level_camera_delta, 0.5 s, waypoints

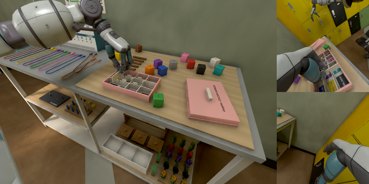R 704 130 -84, 0 100 0, 64 0 77, 119, tips 21 -14 152, 30 130 154, 6 130 155. L -81 284 522, 6 100 -2, -90 6 43, 0, tips 21 -48 152, 29 -66 154, 6 -67 154. Base. Head 40 39. Camera 378, 0 63 78, 100 0 0

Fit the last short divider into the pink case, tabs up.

R500500500 L499505500500500500501t502483494i500511496m501504498 B500500500 E499500
